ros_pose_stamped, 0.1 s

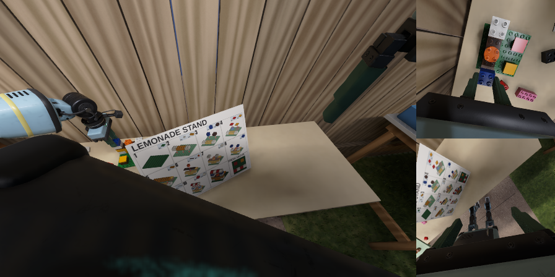R 336 -143 1252, 0 0 -100, 0 -100 0, 110. L 355 558 872, 2 2 -100, -83 -55 -3, 31. Base. Head 20 52. Camera 146 25 1376, 58 21 -79, 34 -94 0
right_pose: {position: {x: 0.3364, y: -0.1430, z: 1.2522}, orientation: {x: -1.000, y: 0.000, z: 0.001, w: 0.000}}
right_gripper: {position: 0.1100}
left_pose: {position: {x: 0.3550, y: 0.5581, z: 0.8717}, orientation: {x: -0.882, y: 0.472, z: -0.006, w: 0.012}}
left_gripper: {position: 0.0307}
base: {forward: 0.0000, left: 0.0000, turn_left: 0.000}
head: {pan: 0.351, tilt: 0.907}

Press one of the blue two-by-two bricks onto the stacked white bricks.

right_pose: {position: {x: 0.3372, y: -0.1420, z: 1.2523}, orientation: {x: -1.000, y: 0.000, z: 0.001, w: 0.000}}
left_pose: {position: {x: 0.3550, y: 0.5581, z: 0.8671}, orientation: {x: -0.882, y: 0.472, z: -0.005, w: 0.011}}
left_gripper: {position: 0.0015}
